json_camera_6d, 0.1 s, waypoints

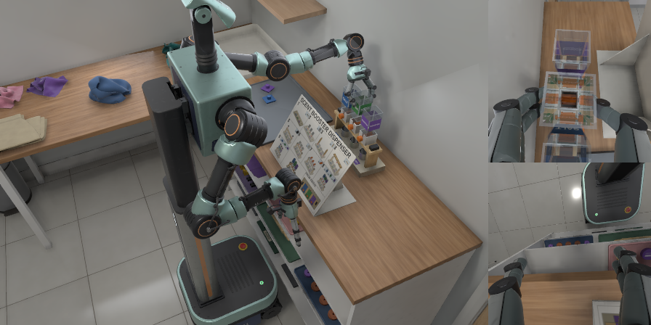R 171 243 1548, 10 77 63, -31 -58 76, 126, tips 0 -75 146, 12 74 147, -12 74 147. L 475 -249 1687, 22 94 27, -94 28 -19, 50, tips 0 33 145, 12 -34 147, -12 -34 146. Base. Camera 1315, -6 -71 -71
{"right": {"position": [0.171, 0.243, 1.548], "rotation": [-0.947, 0.271, -0.176, -0.306, -0.578, 0.757], "gripper": 0.126, "thumb": [0.000, -0.075, 0.146], "index": [0.012, 0.074, 0.147], "middle": [-0.012, 0.074, 0.147]}, "left": {"position": [0.475, -0.249, 1.687], "rotation": [0.250, 0.214, -0.944, -0.942, 0.279, -0.187], "gripper": 0.050, "thumb": [0.000, 0.033, 0.145], "index": [0.012, -0.034, 0.147], "middle": [-0.012, -0.034, 0.146]}, "base": [0.000, 0.000, 0.000]}

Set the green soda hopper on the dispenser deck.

{"right": {"position": [0.171, 0.243, 1.548], "rotation": [-0.947, 0.271, -0.175, -0.305, -0.576, 0.758], "gripper": 0.126, "thumb": [0.000, -0.075, 0.146], "index": [0.012, 0.074, 0.147], "middle": [-0.012, 0.074, 0.147]}, "left": {"position": [0.476, -0.247, 1.687], "rotation": [0.250, 0.214, -0.944, -0.942, 0.279, -0.187], "gripper": 0.035, "thumb": [0.000, 0.009, 0.138], "index": [0.012, -0.014, 0.142], "middle": [-0.012, -0.014, 0.142]}, "base": [0.000, 0.000, 0.000]}
